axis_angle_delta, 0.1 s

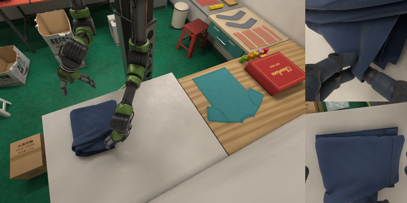R 395 78 240, 0 0 -100, -89 45 0, 126, tips 0 -72 147, 12 71 147, -12 71 147. L 486 349 53, 63 -24 -74, -70 26 -67, 0, tips 0 4 142, 12 -5 144, -12 -7 145. Base. Camera 504 617 865, -41 -28 -87, -63 77 5

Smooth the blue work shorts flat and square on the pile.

right position: 0.8 0.6 -2.8; rotation: 0.22 -0.06 -0.97 1.0; gripper: 11.8; thumb: 0.0 0.8 0.2; index: 0.0 -0.6 0.2; middle: 0.0 -0.6 0.2
left position: 0.0 0.0 0.0; thumb: 0.0 -2.2 -1.4; index: 0.0 1.9 -1.0; middle: 0.0 1.9 -0.9
base: 0.0 0.0 0.0
